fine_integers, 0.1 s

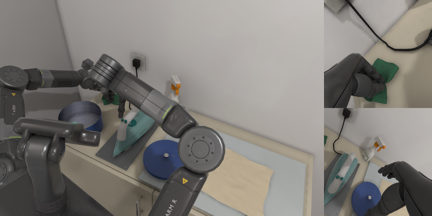R 429 82 298, 0 0 -100, 100 0 0, 96, tips 15 -12 123, 21 106 124, 4 106 125, -13 107 122, -28 104 102. L 629 423 7, 5 0 -100, -100 7 -5, 0, tips 14 -37 126, 21 -49 125, 4 -48 126, -13 -47 121, -28 -49 109. Camera -12 -327 836, 62 41 -68, 58 -81 4
42931,8215,29765,22224,22198,-44,9600,1492,-1201,12307,2112,10563,12425,394,10632,12533,-1256,10666,12163,-2816,10435,10224,62887,42328,749,-21170,22683,-612,0,1425,-3740,12557,2102,-4947,12534,389,-4825,12598,-1256,-4683,12114,-2793,-4891,10874

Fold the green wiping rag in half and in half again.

42930,8184,29770,22231,22199,-53,9600,1492,-1200,12307,2113,10562,12425,393,10631,12533,-1256,10666,12164,-2816,10434,10224,62663,42272,375,-21475,23017,243,24,1575,-4805,12261,2068,-4495,12383,463,-4613,12416,-1253,-4752,12109,-2775,-4974,10871
